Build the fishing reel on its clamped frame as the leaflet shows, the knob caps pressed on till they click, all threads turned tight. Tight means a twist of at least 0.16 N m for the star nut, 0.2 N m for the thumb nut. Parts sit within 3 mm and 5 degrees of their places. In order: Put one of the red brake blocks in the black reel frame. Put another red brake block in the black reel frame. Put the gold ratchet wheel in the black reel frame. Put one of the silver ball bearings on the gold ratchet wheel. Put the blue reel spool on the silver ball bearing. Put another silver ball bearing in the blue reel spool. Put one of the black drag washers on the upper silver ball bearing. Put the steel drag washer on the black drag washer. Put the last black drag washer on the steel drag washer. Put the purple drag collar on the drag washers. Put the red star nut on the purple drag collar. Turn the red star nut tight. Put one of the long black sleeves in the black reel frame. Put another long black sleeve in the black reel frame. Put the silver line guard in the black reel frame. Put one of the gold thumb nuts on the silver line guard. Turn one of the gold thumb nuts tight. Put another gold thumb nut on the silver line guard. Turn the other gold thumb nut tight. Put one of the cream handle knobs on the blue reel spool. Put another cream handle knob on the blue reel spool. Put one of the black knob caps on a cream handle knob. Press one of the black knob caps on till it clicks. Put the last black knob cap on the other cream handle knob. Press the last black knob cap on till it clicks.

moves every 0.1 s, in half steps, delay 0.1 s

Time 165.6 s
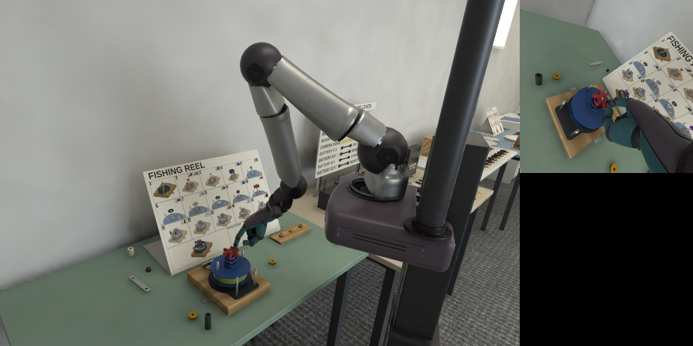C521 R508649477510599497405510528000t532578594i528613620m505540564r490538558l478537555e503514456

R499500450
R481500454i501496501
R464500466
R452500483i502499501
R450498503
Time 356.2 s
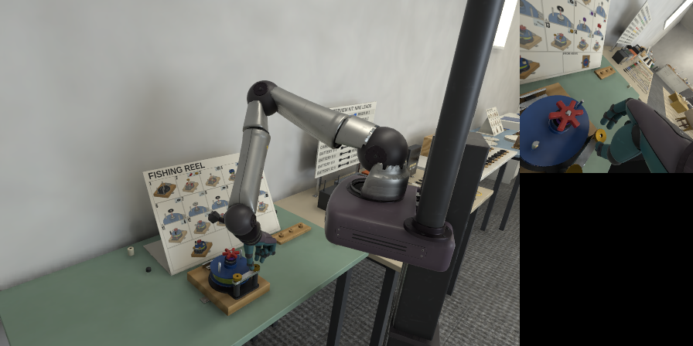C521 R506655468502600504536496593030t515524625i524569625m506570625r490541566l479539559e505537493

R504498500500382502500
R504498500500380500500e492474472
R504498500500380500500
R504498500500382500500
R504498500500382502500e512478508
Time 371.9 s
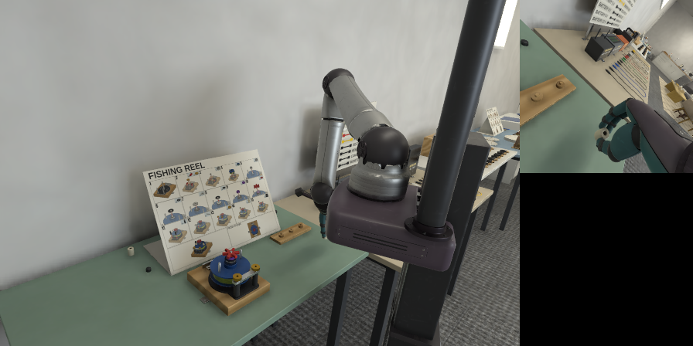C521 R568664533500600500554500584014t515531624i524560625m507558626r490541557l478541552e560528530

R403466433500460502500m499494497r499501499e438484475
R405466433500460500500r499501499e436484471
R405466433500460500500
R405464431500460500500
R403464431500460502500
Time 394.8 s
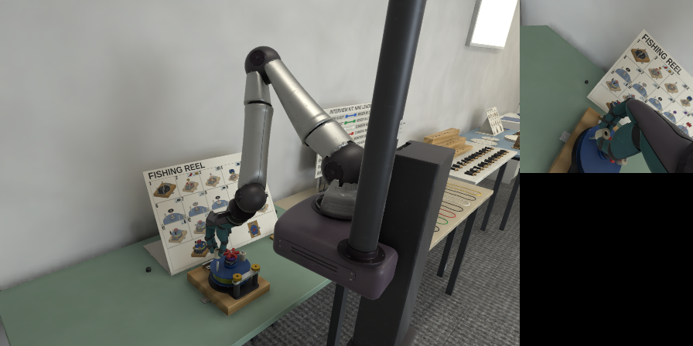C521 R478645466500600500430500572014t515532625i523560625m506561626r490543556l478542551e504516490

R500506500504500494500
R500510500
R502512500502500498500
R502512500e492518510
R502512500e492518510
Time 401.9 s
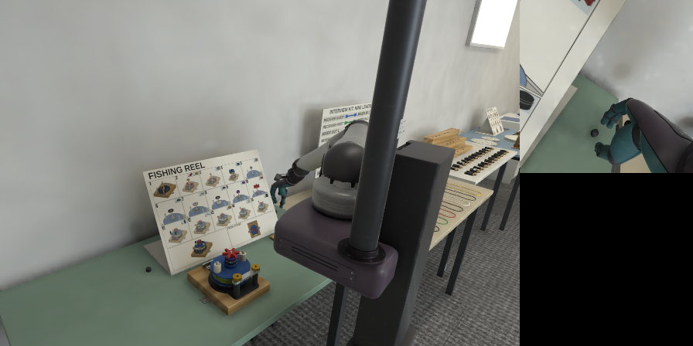C521 R529673606500600499441500581033t515523624i524570625m507571625r490540566l479539560e583571523

hold
hold
R500498498
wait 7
R498496494
hold
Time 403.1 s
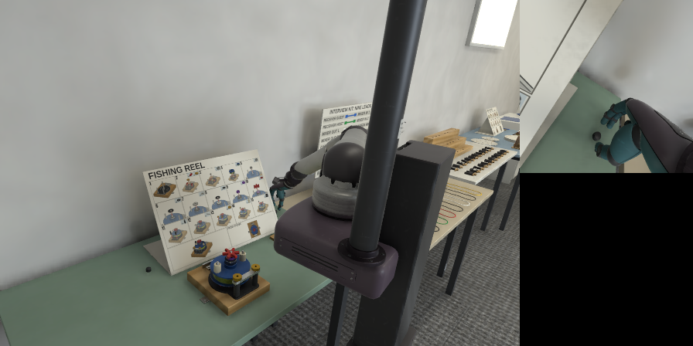C521 R528675607500600500441500581033t515523624i524570625m507571625r490540566l479539560e582572523

hold
hold
R498502496
R498506496
R498516496
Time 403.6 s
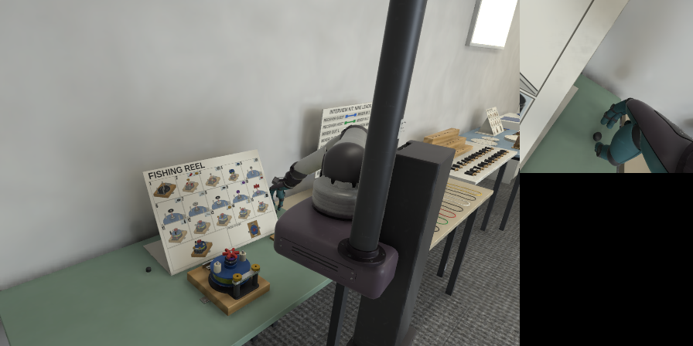C521 R528675607500600500441500581033t515523624i524570625m507571625r490540566l479539560e582572523

R500522498
R500526498500502500500
R500524496
R500516498
R500506498
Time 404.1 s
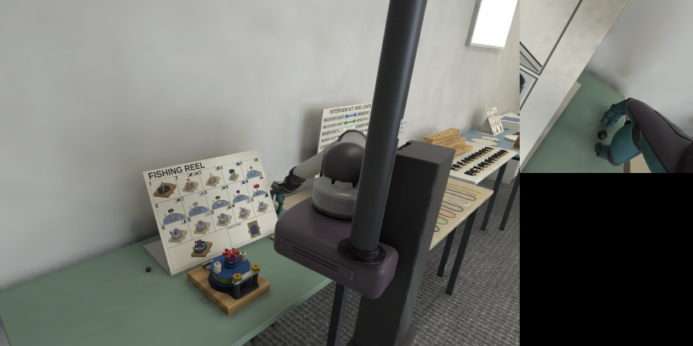C521 R528681607500600500442500582033t515523624i524570625m507571625r490540566l479539560e580576523

hold
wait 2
Rt500506500i500495500m500496501
hold
Ri500495500m500495500
Rt500505500i500495500m500494500
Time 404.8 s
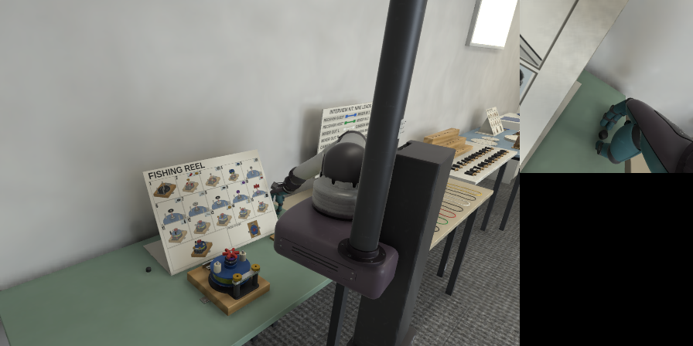C521 R528681607500600500442500582024t515528625i524566625m507567626r490540566l479539560e580577523

Rt500505500i500495500m500494500
Rt500505500i500495500m500495500
Rt500506500i500495500m500494500
Rt500506500i500495500m500494500
Rt500502499i500495500m500499499
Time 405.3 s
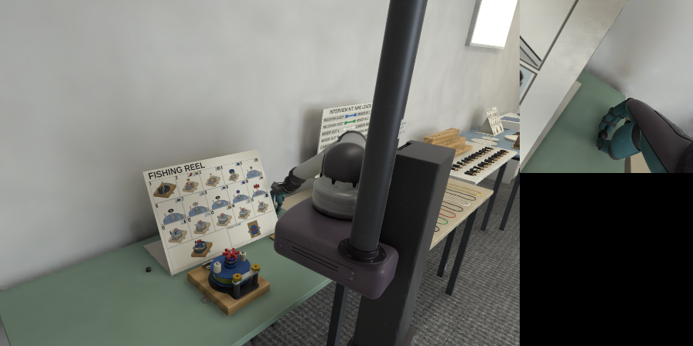C521 R528681607500600500442500582012t515532625i524558626m507559626r490540566l479539560e580577523

Ri500494500
Rt500506499i500499500m500497499
Rt501511498i499498499m499494499r500500499l500500499
Rt501515496i499497498m499492498r500500497l500500497
Rt501516495i499495497l501500497
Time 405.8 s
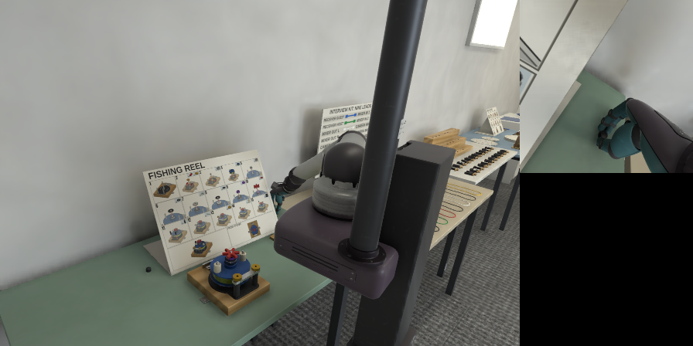C521 R528681607500600500442500582009t515533625i524556626m506558626r490540565l479539559e580577523

Rm500492497r500500497
Rt501510497i499496498m500494497l501500499
Rt500503499i499499500m500498499r500500501l499500500
Rt500499500i500501501m500501500l499500501
Rt499497500i500503500m500503500l500500501
Rt500495500i500505500m500505500
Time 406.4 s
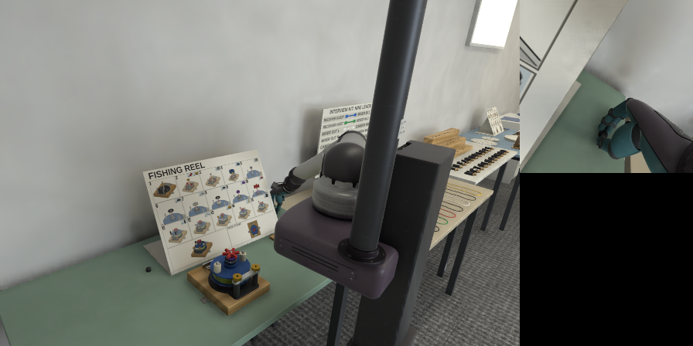C521 R528681607500600500442500582010t516533625i524557626m506559626r490540564l478539557e580577523

Rt499487499i500515499m500514499r500500501l501500501
Rt499486499i500513500m500514499l500500502
Rt499488499i500508500m500511499r500500502
Ri500501500m500501500l500500501
Rt500501500m500497500
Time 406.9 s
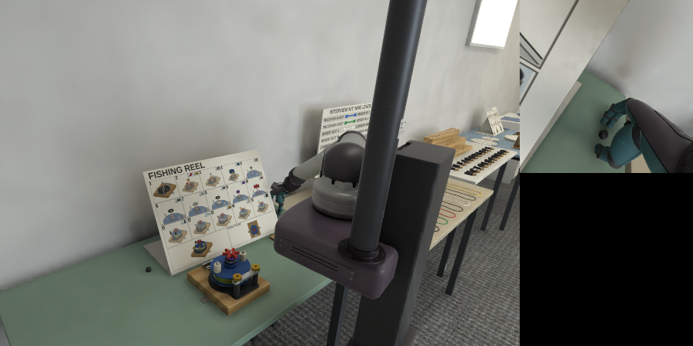C521 R528681607500600500442500582038t515519624i524570625m506574625r490540565l478539559e580577523

Rt501505501
hold
Rt500501501
R500490498t500504499i499498500m500498500r500500499
R500480498t501508498i499496499m500496499r500500498l501500498
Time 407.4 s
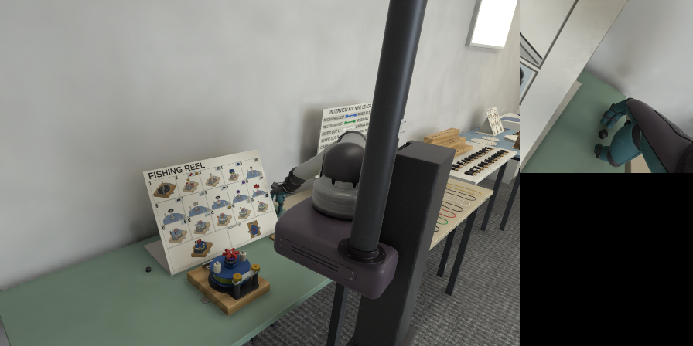C521 R528681607500600500442500582035t515521625i524570625m506571625r490540566l478539559e580576523

R500468498t501512498i499495499m500495499r500500497
R500464496t500499501i500502501m500501501r500500499l501500500
R500470498r500500502l500500502
R500482496t499494501r500500502
hold
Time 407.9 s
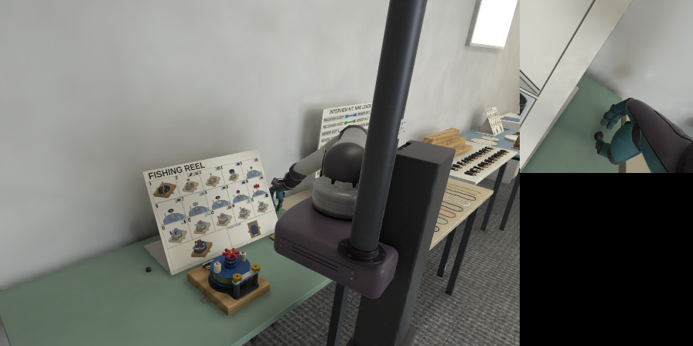C521 R528675607500600500442500582030t515525624i523570626m506570625r490540565l479539559e581571523

hold
hold
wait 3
R500514498
R500528500
R500536498
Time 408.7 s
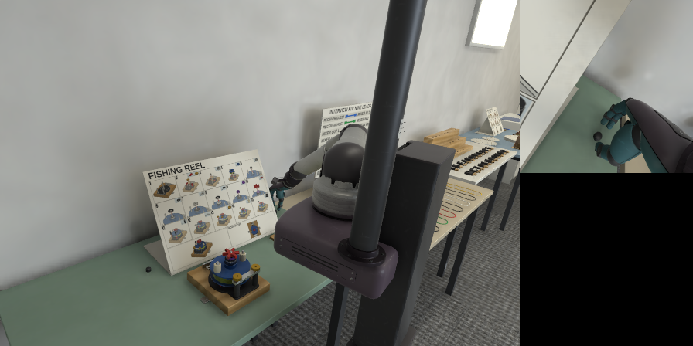C521 R528676607500600500442500582032t515524624i523570626m506570625r490540566l479539560e581571523

R500528500
R502518496
hold
hold
R500502498500500498500t500505500i500494500m500495500
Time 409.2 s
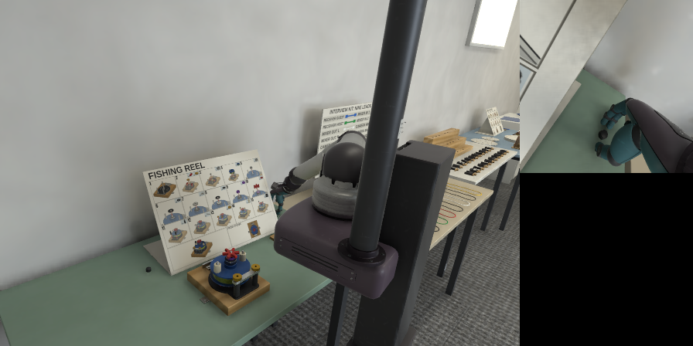C521 R528681607499600500442500582032t515524624i523570626m506570625r490540566l479539560e580577523

hold
Rt500505500i500493500m500495500
R502502494t500504500i500493499m500495500
Rt500504500i500493499m500495500
Rt500504500i500493500m500495500
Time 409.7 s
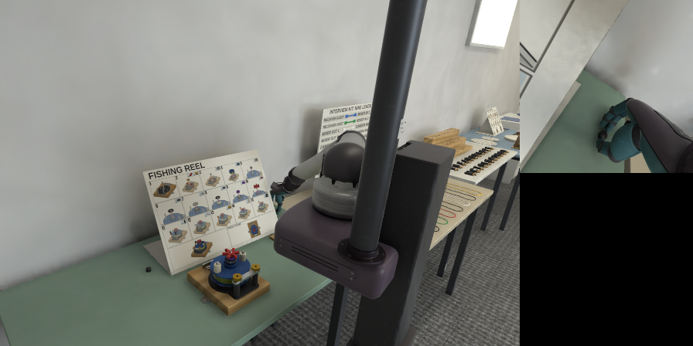C521 R528681607500600500442500582016t515531624i524561625m506562625r490540566l479539560e580576523

Rt500504500i500495500m500495500
Rt500504500i500495500m500495500
Rt500499500i500493500m500499500
Rt500503499i500498499m500498499
Rt500509497i499498498m500496498r500501499l500500499
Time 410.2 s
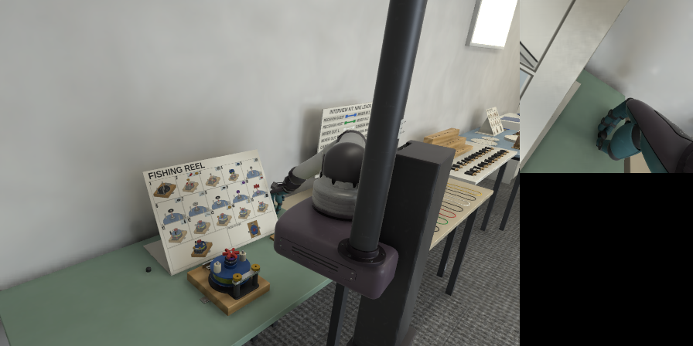C521 R528681607500600500442500582011t515531625i524555626m506558626r490540566l479539560e579576523

Rt501514496i499497497m500495497r500500497l501500497
Ri499496498
Rm500494498r500500497l501501497
Rr500500497l501500497
R500498496r500500497l500500498
